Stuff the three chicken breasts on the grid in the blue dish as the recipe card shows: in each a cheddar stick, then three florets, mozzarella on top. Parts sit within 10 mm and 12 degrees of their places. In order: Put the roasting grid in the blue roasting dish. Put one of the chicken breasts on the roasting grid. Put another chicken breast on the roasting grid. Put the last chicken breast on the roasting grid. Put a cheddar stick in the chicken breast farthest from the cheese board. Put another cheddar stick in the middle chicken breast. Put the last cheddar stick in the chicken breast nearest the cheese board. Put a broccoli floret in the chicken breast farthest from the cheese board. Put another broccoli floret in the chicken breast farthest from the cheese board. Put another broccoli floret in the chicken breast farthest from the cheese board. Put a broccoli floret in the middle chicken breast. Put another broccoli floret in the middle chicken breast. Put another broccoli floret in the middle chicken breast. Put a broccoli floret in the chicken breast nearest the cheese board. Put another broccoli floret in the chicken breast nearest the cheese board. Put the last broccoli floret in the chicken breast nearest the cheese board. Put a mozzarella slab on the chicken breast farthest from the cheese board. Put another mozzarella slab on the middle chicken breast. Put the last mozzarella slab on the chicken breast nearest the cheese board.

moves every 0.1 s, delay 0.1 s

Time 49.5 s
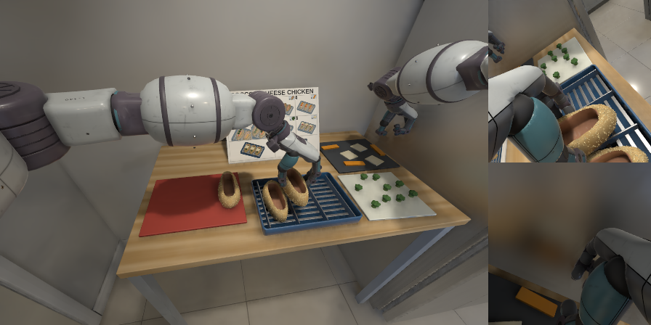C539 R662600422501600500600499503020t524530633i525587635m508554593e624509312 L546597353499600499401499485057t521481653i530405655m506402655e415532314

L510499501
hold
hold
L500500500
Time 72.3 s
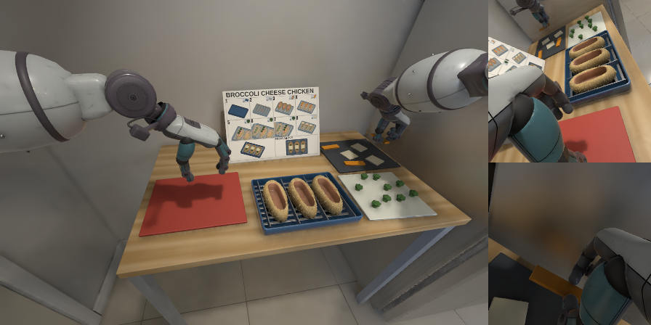C539 R657605420502600498598498521008t524537633i527576635m509555579e626508310 L478582346500600500409500458067t522486653i530399655m506398655e360520274

R453491476495467498500
R450496475495466498500
R450499474495466497500
R449500474495466497500
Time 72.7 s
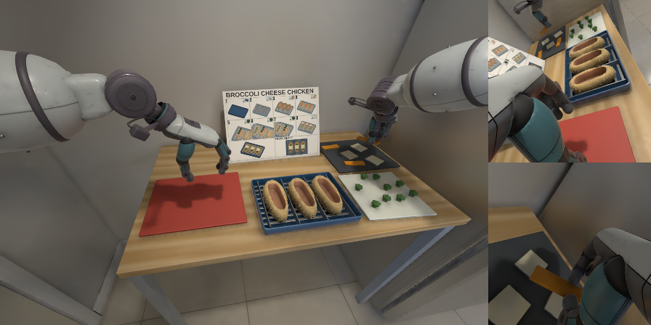C539 R637602410509599494577497564007t524537633i527576635m509555579e635496298 L478582347500600500409500458067t522486653i530399655m506398655e360520274

R449501474495466497500
R449500474496466496500e510487481
R450500473497466496500
R449500473498465496500
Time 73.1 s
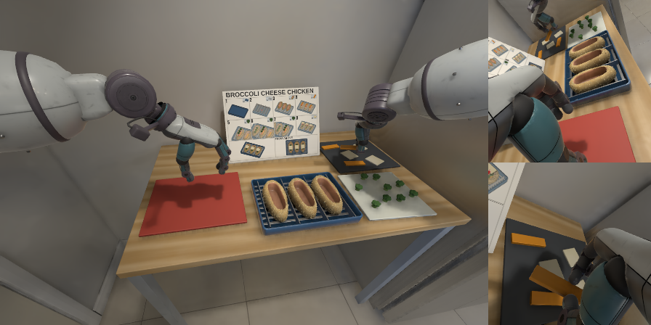C539 R616602399519598495537498593007t524537633i527576635m509555579e640490289 L478582346500600500409500458067t522486653i530399655m506398655e360520274

R449501473499465495500
R450501473499466495500
R451501472499466495500
R450500472500466496500
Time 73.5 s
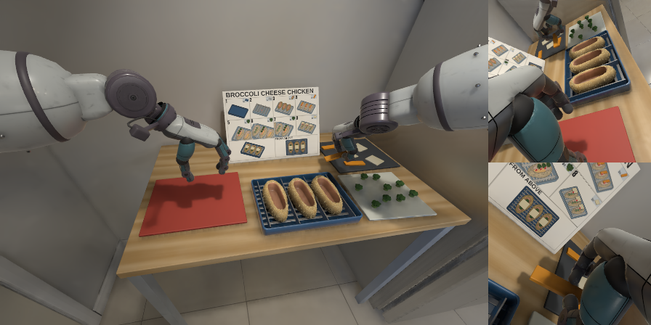C539 R597602390527596504493498600007t524537633i527576635m509555579e643487283 L478582347500600500409500458067t522486653i530399655m506398655e360520274

R450500472501466496500e500493494
R451501472502466496500e497492497
R451501473503465496500
R452501473503465497500
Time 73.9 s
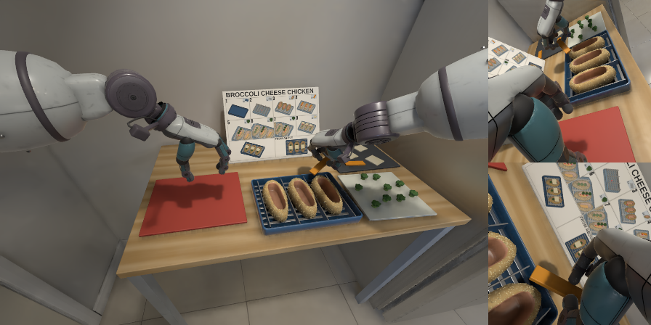C539 R574601377528593522441498581007t524537633i527576635m509555579e643484280 L478582347500600500409500458067t522486653i530399655m506398655e360520274

R453501472503465497500
R453501472504466497500
R452501473504466498500
R452501473504465499500t502510496m500501500
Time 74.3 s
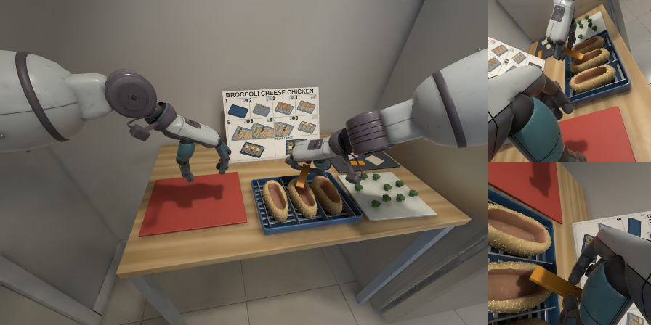C539 R553601366518590540409499542007t524537633i527576635m509555579e640481281 L478582347500600500409500458067t522486653i530399655m506398655e360520274

R455501475504467500500
R460502478504470500500
R468501483503475500500
R477501488502482501500
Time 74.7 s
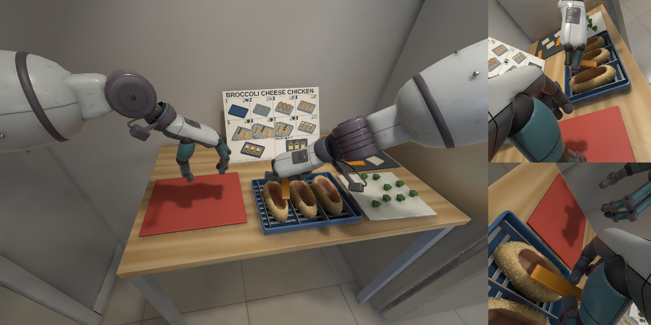C539 R534601356498587550400499497008t524537633i527576635m509556579e634478286 L478582347500600500409500458067t522486653i530399655m506398655e360520274

R486501493501489501500
R494501498
hold
hold
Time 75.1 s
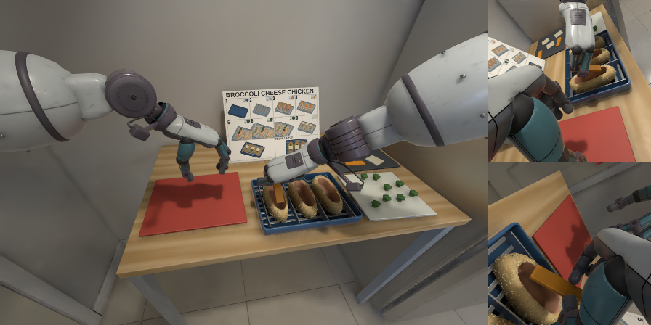C539 R529601353491586551401499484008t524537633i527576635m509556579e630477289 L478582347500600500409500458067t522486653i530399655m506398655e360520274

hold
R501507500
R502515500
R502521500
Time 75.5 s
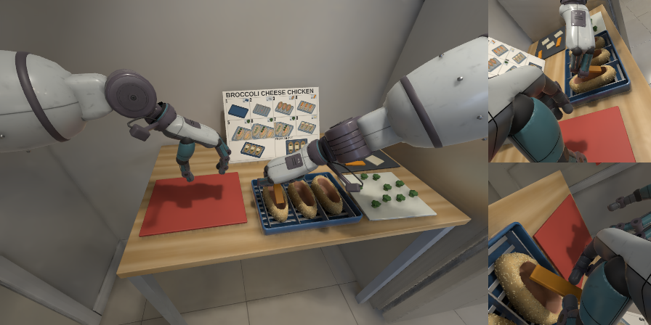C539 R529603353491586551401499484008t524537633i527576635m509556579e631478289 L478582347500600500409500458067t522486653i530399655m506398655e360520274

R501521500500500501500
R501518500
R500512500
R500506499
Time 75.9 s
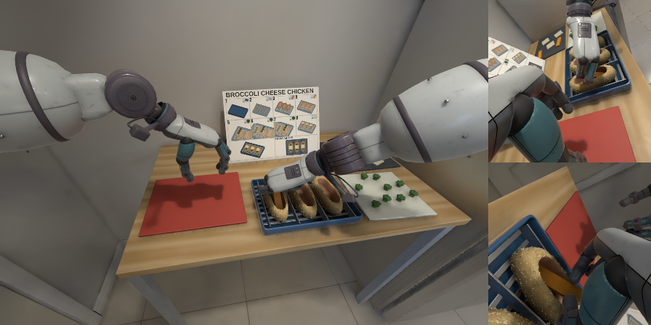C539 R529611353490586550401498484008t524537633i527576635m509556579e634487293 L478582346500600500409500458067t522486653i530399655m506398655e360520274

R500502499
hold
hold
R500500500
hold
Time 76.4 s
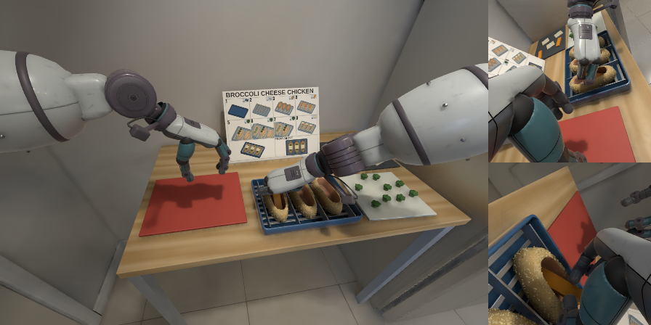C539 R529611353490586550401498484008t525537633i527576635m509556579e635489293 L478582347500600500409500458067t522486653i530399655m506398655e360520274

hold
hold
R500500500
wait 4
Rt501505499i501495498
R500501500t500499500i500499500
R500502501i500501500
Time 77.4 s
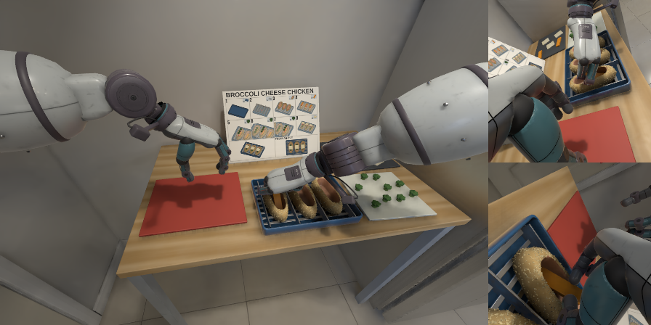C539 R529611353490586550401498484008t525537633i527576635m509556579e635488293 L478582347500600500409500458067t522486653i530399655m506398655e360520274

hold
Rt500499500i500502500
R500501500t500498500i500503500
Rt500493501i499508500m500500501
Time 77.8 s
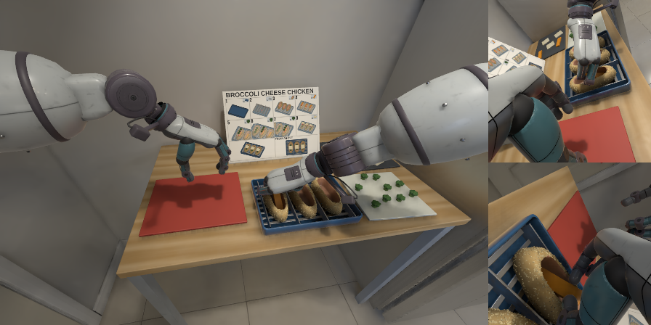C539 R529611353490586550401498484009t525536633i527576635m509556579e635488293 L478582347500600500409500458067t522486653i530399655m506398655e360520274

Ri498509501m500499507
Rt500495500i498509501m500498509
Rt500497500m500498509
R500494501t500501500i500501501m500500508
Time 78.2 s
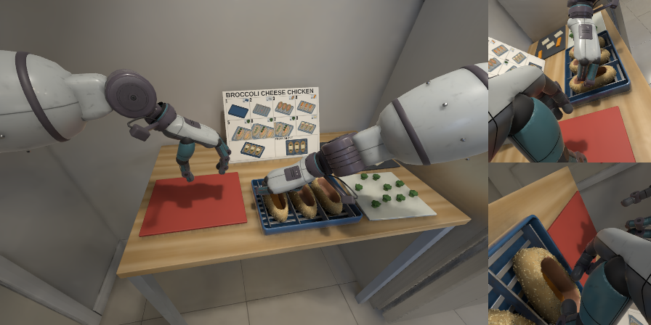C539 R529611353490586550401498484019t524530633i525585635m509554586e635488293 L478582347500600500409500458067t522486653i530399655m506398655e360520274

R500484501t500504499i500497499
R505475503499497499500t501512497i502488496m500501500
R513471508497492499500t502518493i503482492m500500496
R523475516496487499500t500498501i500501501m500500501e469456491
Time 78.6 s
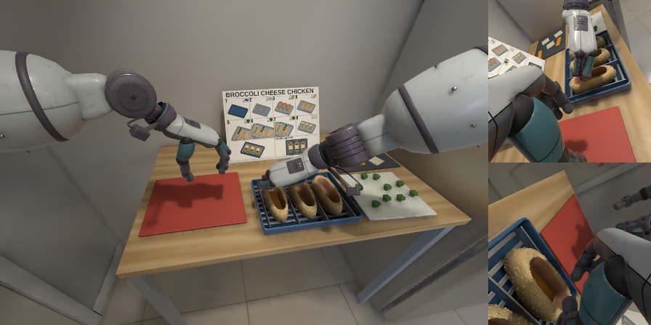C539 R531604354489586549402498481009t525537631i526579633m509555591e632481291 L478582346500600500409500458067t522486653i530399655m506398655e360520274

R532485522494484498500t499493503e476474498
R539495525493483497500i498511505m500500503e488495506
R542500526493483496500m500500501e500511510
R541502525493482496500e509523513
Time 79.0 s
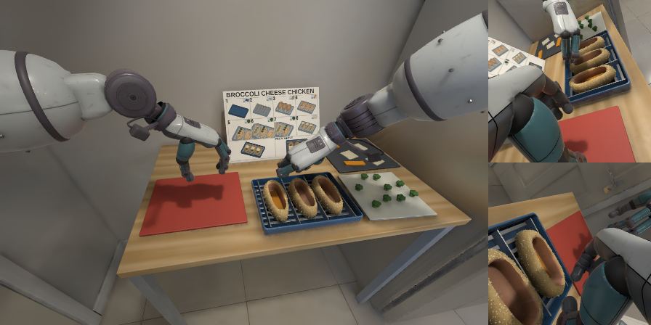C539 R544598362480590539409498459014t524534633i526582635m509554592e624470289 L478582347500600500409500458067t522486653i530399655m506398655e360520274

R540501525494482496500e512531515
R539501525494482495500e513535516
R539502525494483494500e508535518
R540502525495483494500e499529520
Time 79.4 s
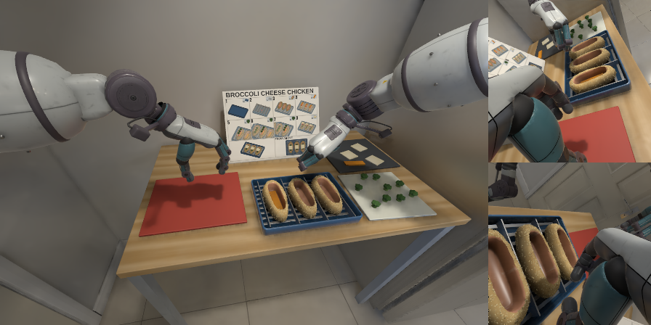C539 R558598370476593527421498439015t524533633i526583635m509554592e629482294 L478582346500600500409500458067t522486653i530399655m506398655e360520274

R539503525495482494500e493528522
R538502525496482494500e488526524
R538502525496483493500e487527524
R538502524496482493500e484526523
